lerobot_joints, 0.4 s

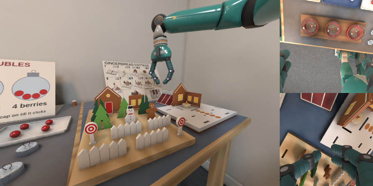R joints 110 97 -71 106 -76 96 9, 467 -377 148, -6 -4 -100, -88 -46 7, 17, tips 0 -18 146, 12 16 146, -12 16 146. L joints 127 104 -57 120 -55 113 -35, 355 323 296, 0 0 -100, 0 -100 0, 126, tips 0 75 145, 12 -74 147, -12 -74 147. Torso joints 350. Base. Head -34 10. Camera 168 -52 168, 81 -55 -18, -56 -83 0
{"right_j1.pos": 110.1, "right_j2.pos": 96.7, "right_j3.pos": -70.7, "right_j4.pos": 106.2, "right_j5.pos": -75.6, "right_j6.pos": 96.4, "right_j7.pos": 8.9, "right_grip.pos": 14, "right_thumb_x.pos": 0.0, "right_thumb_y.pos": -17.9, "right_thumb_z.pos": 145.5, "right_index_x.pos": 11.5, "right_index_y.pos": 16.2, "right_index_z.pos": 146.4, "right_middle_x.pos": -11.5, "right_middle_y.pos": 16.3, "right_middle_z.pos": 146.4, "left_j1.pos": 127.3, "left_j2.pos": 103.6, "left_j3.pos": -56.8, "left_j4.pos": 119.7, "left_j5.pos": -54.8, "left_j6.pos": 113.4, "left_j7.pos": -35.0, "left_grip.pos": 100, "left_thumb_x.pos": 0.0, "left_thumb_y.pos": 75.1, "left_thumb_z.pos": 145.4, "left_index_x.pos": 11.5, "left_index_y.pos": -74.1, "left_index_z.pos": 146.5, "left_middle_x.pos": -11.5, "left_middle_y.pos": -74.1, "left_middle_z.pos": 146.5, "t1.pos": 350.2, "forward.pos": 0.0, "left.pos": 0.0, "turn_left.pos": 0.0, "pan.pos": -34.3, "tilt.pos": 10.1}

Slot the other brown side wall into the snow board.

{"right_j1.pos": 110.9, "right_j2.pos": 89.2, "right_j3.pos": -70.6, "right_j4.pos": 104.0, "right_j5.pos": -75.8, "right_j6.pos": 95.8, "right_j7.pos": 30.9, "right_grip.pos": 14, "right_thumb_x.pos": 0.0, "right_thumb_y.pos": -18.0, "right_thumb_z.pos": 145.5, "right_index_x.pos": 11.5, "right_index_y.pos": 16.7, "right_index_z.pos": 146.3, "right_middle_x.pos": -11.5, "right_middle_y.pos": 15.7, "right_middle_z.pos": 146.4, "left_j1.pos": 127.3, "left_j2.pos": 103.6, "left_j3.pos": -56.8, "left_j4.pos": 119.7, "left_j5.pos": -54.8, "left_j6.pos": 113.3, "left_j7.pos": -35.0, "left_grip.pos": 100, "left_thumb_x.pos": 0.0, "left_thumb_y.pos": 75.1, "left_thumb_z.pos": 145.4, "left_index_x.pos": 11.5, "left_index_y.pos": -74.1, "left_index_z.pos": 146.5, "left_middle_x.pos": -11.5, "left_middle_y.pos": -74.1, "left_middle_z.pos": 146.5, "t1.pos": 350.2, "forward.pos": 0.0, "left.pos": 0.0, "turn_left.pos": 0.0, "pan.pos": -34.4, "tilt.pos": 10.2}
